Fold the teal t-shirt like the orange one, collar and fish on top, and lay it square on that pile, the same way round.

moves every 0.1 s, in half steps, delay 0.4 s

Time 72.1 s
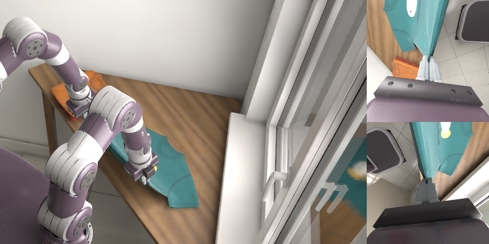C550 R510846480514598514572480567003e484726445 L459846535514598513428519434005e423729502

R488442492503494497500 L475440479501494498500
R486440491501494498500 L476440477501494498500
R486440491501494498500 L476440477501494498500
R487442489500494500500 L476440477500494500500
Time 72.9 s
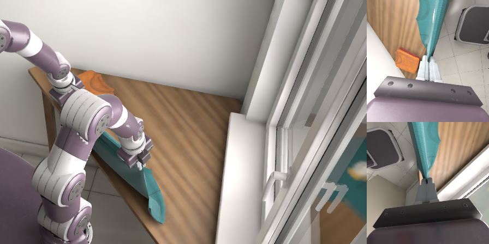C550 R505822477517597518565475572003e471713426 L449822527517597518435525428005e404713484

R490456491500496500500 L483456482500496500500
R490462491500496500500 L486462485
R492470493 L489468488500498500500
R495478496500498500500 L490476491500498500500
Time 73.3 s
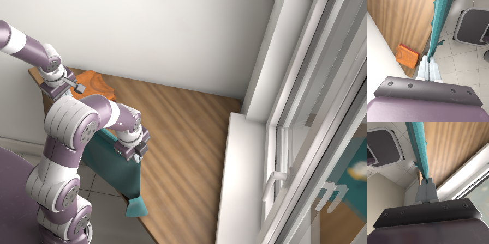C550 R503810474516597520562475575003e465709417 L445811523517597519438526426005e395709476

R498486499 L494486494
hold
hold
hold
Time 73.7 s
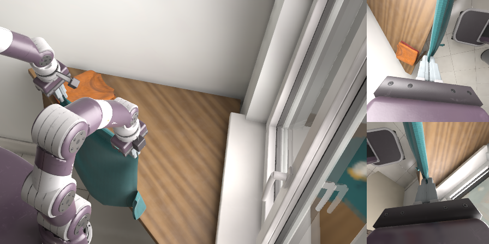C550 R501803473516597520560474576003e462708412 L442803520517597520440526424005e389708471

R499498497
R499498497
hold
hold
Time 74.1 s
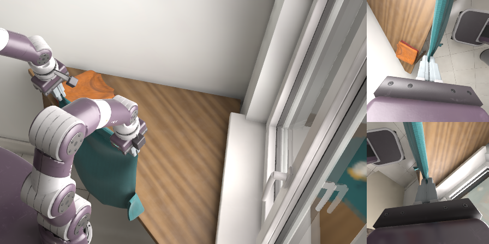C550 R501802473516597520560474576003e462708412 L441802519516597520440526424005e388708470

hold
hold
hold
hold
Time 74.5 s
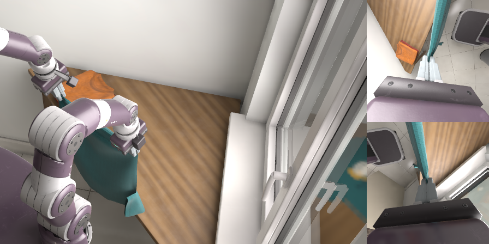C550 R501802473516597520560474576003e461708411 L441802519516597520440526424005e388708470

hold
hold
hold
hold
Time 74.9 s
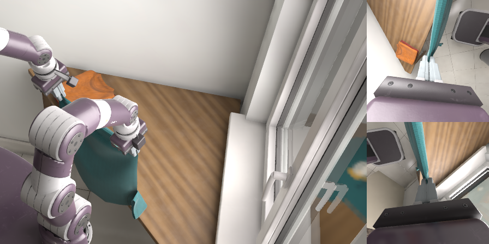C550 R501802473516597520560474576003e461708411 L441802519516597520440526424005e388708470

hold
hold
hold
hold
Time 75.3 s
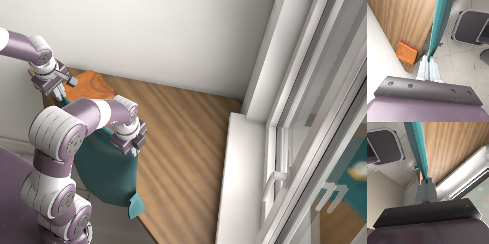C550 R501802473516597520560474576003e461708411 L441802519516597520440526424005e388708470

hold
hold
hold
hold
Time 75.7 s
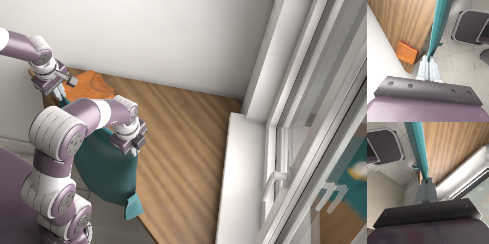C550 R501802473516597520560474576003e461708411 L441802519516597520440526424005e388708470

hold
hold
hold
hold
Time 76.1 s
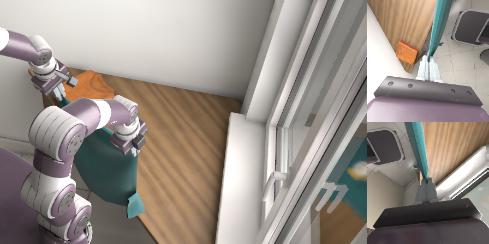C550 R501802473516597520560474576003e461708411 L441802519516597520440526424005e388708470

hold
hold
hold
hold
hold
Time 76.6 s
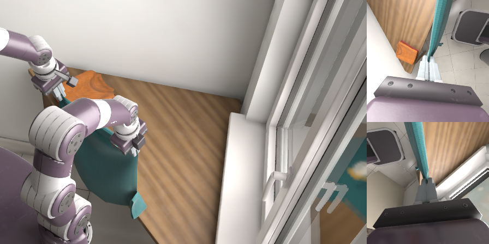C550 R501802473516597520560474576003e461708411 L441802519516597520440526424005e388708470

hold
hold
hold
hold
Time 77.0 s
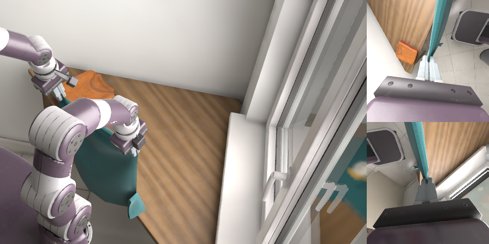C550 R501802473516597520560474576003e461708411 L441802519516597520440526424005e388708470

hold
hold
hold
hold
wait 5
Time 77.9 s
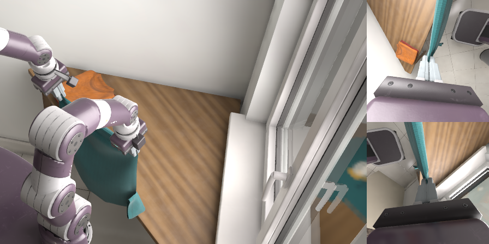C550 R501802473516597520560474576003e461708411 L441802519516597520440526424005e388708470

hold
R500500500 L500500500
R501508503 L503508503
R504516506 L504516506
R509522511 L507524511499500502500
R510528514500500500500e522496537 L510528514e517504514
R513532517e528496545 L513532517
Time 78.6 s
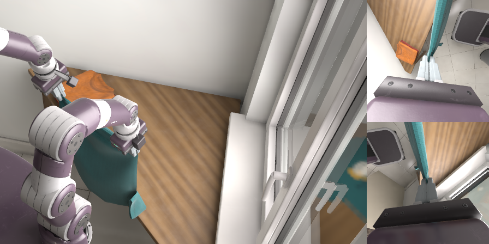C550 R501802473516597520560474576003e462708412 L441803520516597520440526424005e389708471

R517534520500500500500e515500524 L517534520e542500539
R519532525500500500500e528512545 L519534525500500500500e543504541
R524532531 L524532529e540516538
R528530536500500500500 L529528535500500500500e540520540
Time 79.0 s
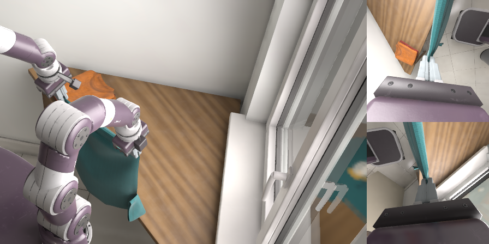C550 R503808475515597520560475576003e466708420 L443808522516597520440525424005e394710476

R531526540 L531526540e541520543
R534524543 L534526543e541522543
R536524545 L536524545e541526543
R536524545 L536524545e537528541
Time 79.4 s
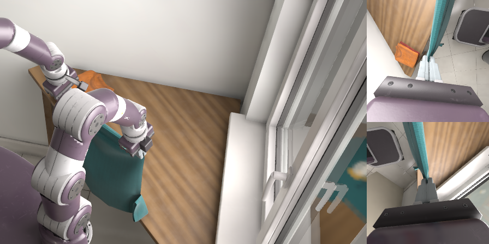C550 R506814480515597519560476576003e471710427 L447815527515597519440524424005e402711482

R534522545 L534522543e536528539
R533522542 L533522540e533528536
R531520540 L529522539e531528535
R528518536 L528520536e527528532
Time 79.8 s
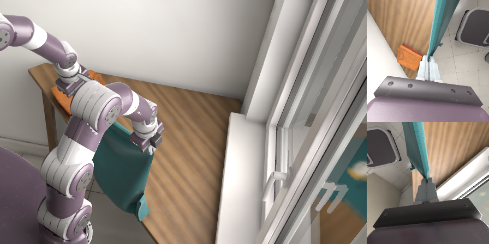C550 R515821491515597518560476576003e480717440 L456822538515597518440523424005e413717494

R527518534 L527516534e524528529
R524516529 L524514531e521526526
R521512526 L521512526e518522523
R517508520 L515510519e515518518
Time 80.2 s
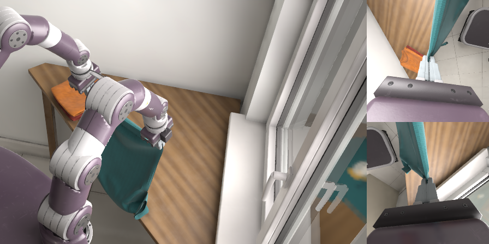C550 R522826500515597519560476576003e486723449 L463827547515597519440524424005e420723501

R512506514 L510508514e510516514
R506504508 L506502506e506510508
L502500501e503504503
Le501502503
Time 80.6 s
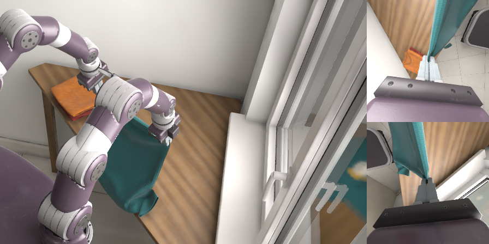C550 R527830506515597519560476576003e489727453 L467830553515597519440524424005e423727505

hold
hold
R499498497
hold
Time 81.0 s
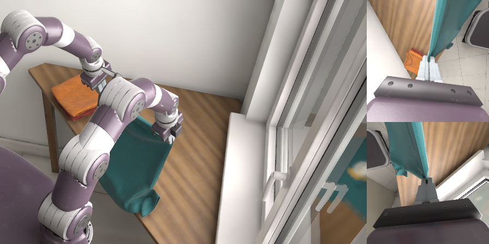C550 R529831508515597519560476576003e490728454 L469832555515597519440524424005e424729507

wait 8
R497498497 L497496497 B501500500
R494498494 L494496494 B503500500
R494498492 L494498492 B504500500
R494498492 L492500491 B505500500
R492498491 L490500491 B506500500
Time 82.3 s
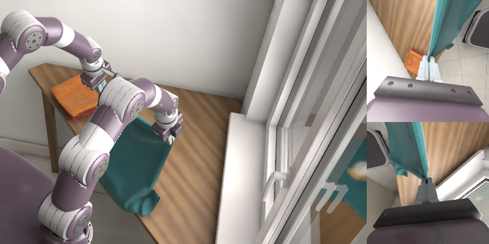C550 R529831508515597519560476576003e490728454 L469832555515597519440524424005e424729507

R489496488 L489498488 B507499500
R488498486 L490498486 B507499500
R488498484 L488498484 B508500500
R487498483 L487498483 B510500500
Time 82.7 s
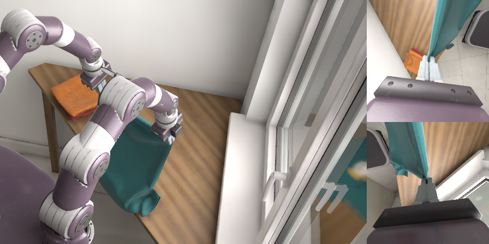C550 R528831508515597519560476576003e491727455 L469832555515597519440524424005e425728508

R484498484 L484498484 B511500500
R485500482 L484500484 B511500500
R483498480 L482500479 B512499500
R480498477 L480496477 B513499500
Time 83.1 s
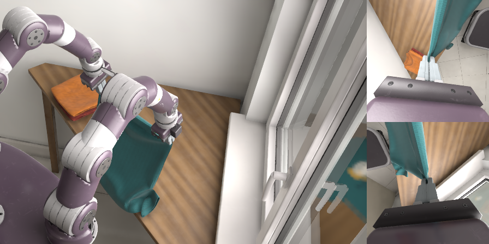C550 R528831508515597519560475576003e492726456 L469832554515597519440524424005e426726509

R480498477 L482498477 B514500500
R480498477 L480498477 B515500500
R480498477 L478498476 B515499500
R478498476 L479500474 B515499500
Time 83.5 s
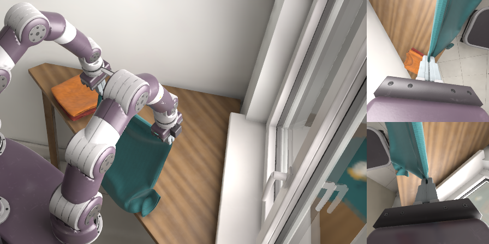C550 R528831508515597519560475576003e493724457 L469832555515597519440524424005e427725510

R477498474e492486491 L479498474e494496494 B516499500
R478498472 L477498474e489490488 B517499500
R478500472 L477498474e490490486 B517500500
R477500474 L477500474e488490486 B517500500
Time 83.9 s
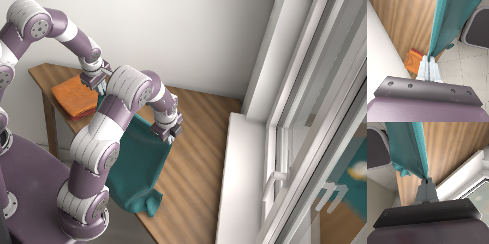C550 R528831508515597519560475576003e495722460 L469832555515597519440524424005e429722512

R477498474 L475498473e488490486 B517499500
R476498471 L476498471e486492485 B517499500
R478498470 L478498470e488492486 B517500500
R478498472 L478498472e487492487 B517500500
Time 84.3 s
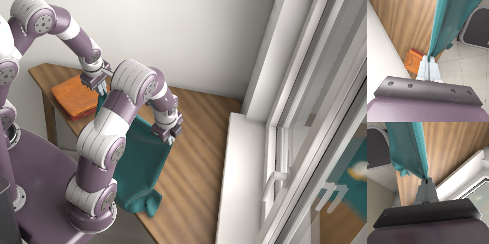C550 R528831508515597519560475576003e497719462 L469832555515597519440525424005e431719515

R475498473 L475500473e487492487 B517499500
R475498473 L475500473e485494487 B517499500
R478498472 L478498472e486494485 B517499500
R478500472 L478498472e486494485 B517500500
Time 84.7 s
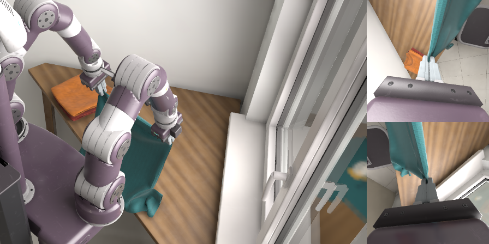C550 R528831508515597520560475576003e499717464 L469831554515597519440525424005e432717517

R477498474 L477498474e486494485 B517500500
R478498476 L478498476e488494486 B516499500
R478498476 L479500474 B515499500
R479500474 L481498475 B515500500
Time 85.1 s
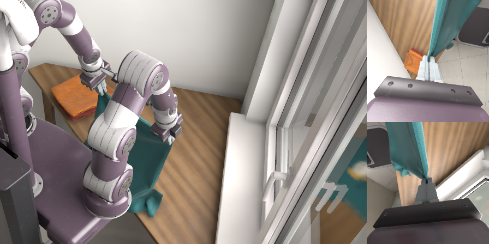C550 R528831508515597519560475576003e501715466 L469832554515597519440524424005e434716519

R479500474 L481498475 B514500500
R482498479 L480500477 B514499500
R482498479 L482500479 B513499500
R483500480 L485500481 B512500500
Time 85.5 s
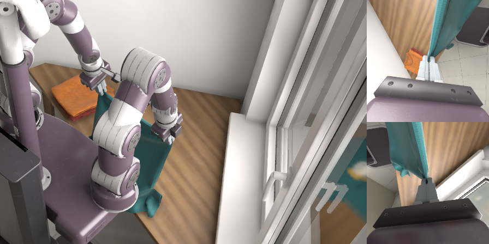C550 R528831508515597519560475576003e502714467 L469832555515597519440524424005e435715521

R485500482 L485500481 B511500500
R485498482 L485498482 B511499500
R486498485 L486498485 B510499500
R490500486 L488498486 B509500500
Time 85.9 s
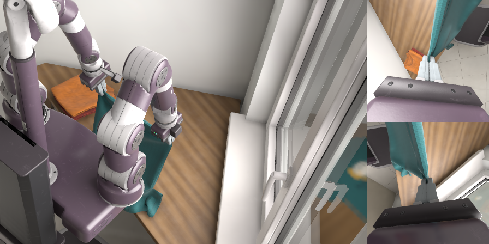C550 R528831508515597519560476576003e503714467 L469832555515597519440524424005e436714522

R490500486 L490500486 B507500500
R489498488 L491500489 B506500500
R490498491 L490498491 B506500500
R494498492 L492498491 B505500500
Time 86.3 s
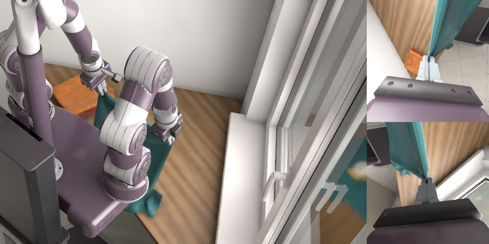C550 R528831508515597519560475576003e504714468 L469831555515597519440525424005e436714522

R497498495 L496500494 B503500500
R497498497 L497500495 B502500500
hold
hold
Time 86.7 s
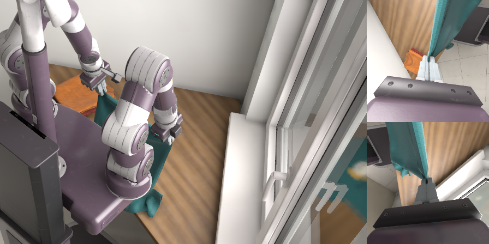C550 R528831508515597519560476576003e505714468 L469831555515597519440525424005e435714523

hold
hold
hold
hold
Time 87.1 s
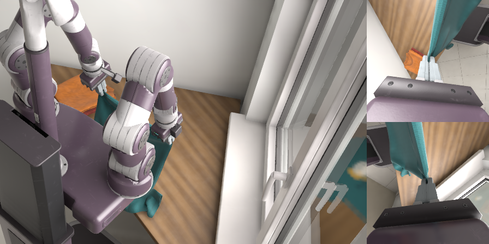C550 R528831508515597519560476576003e505714467 L469832554515597519440524424005e435714523

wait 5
R506504506 L504504506
R512510514497500501500 L512510514499500502500
R518514523 L518514523497500501500
R522516528497500501500 L522516528497500501500
R525520533497500501500 L525520533497500503500
R529522535497500503500 L526524536497500503500
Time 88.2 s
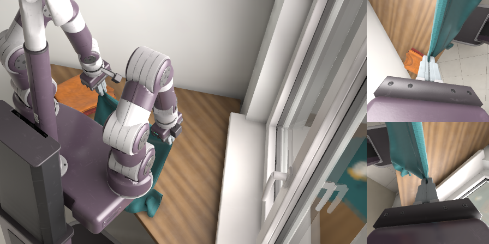C550 R529832509515597519560476576003e506714470 L470832555515597519440524424005e437715525

R532526538497498503500 L529526539497498503500
R533530540497498501500 L533528542497498503500
R533532542497500501500 L533532542495500503500
R533534542497500503500 L533534542495500503500
